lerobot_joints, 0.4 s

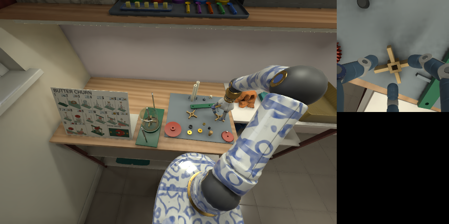R joints 37 38 24 104 -21 43 4, 498 -144 62, 0 0 -100, 100 -9 0, 50, tips 0 -33 147, 29 16 147, -28 16 147. Torso joints 523. Base. Camera 13 156 738, 58 4 -81, 7 -100 0
{"j1.pos": 36.5, "j2.pos": 37.7, "j3.pos": 23.8, "j4.pos": 104.3, "j5.pos": -21.2, "j6.pos": 42.5, "j7.pos": 3.8, "grip.pos": 35, "thumb_x.pos": 0.0, "thumb_y.pos": -32.7, "thumb_z.pos": 146.9, "index_x.pos": 28.6, "index_y.pos": 16.3, "index_z.pos": 146.8, "middle_x.pos": -28.5, "middle_y.pos": 16.2, "middle_z.pos": 146.6, "t1.pos": 523.3, "forward.pos": 0.0, "left.pos": 0.0, "turn_left.pos": 0.0}

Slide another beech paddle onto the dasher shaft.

{"j1.pos": 37.0, "j2.pos": 39.1, "j3.pos": 23.1, "j4.pos": 103.1, "j5.pos": -21.5, "j6.pos": 42.2, "j7.pos": 3.0, "grip.pos": 35, "thumb_x.pos": 0.0, "thumb_y.pos": -32.8, "thumb_z.pos": 146.9, "index_x.pos": 28.4, "index_y.pos": 16.1, "index_z.pos": 146.7, "middle_x.pos": -28.6, "middle_y.pos": 16.2, "middle_z.pos": 146.5, "t1.pos": 523.3, "forward.pos": 0.0, "left.pos": 0.0, "turn_left.pos": 0.0}
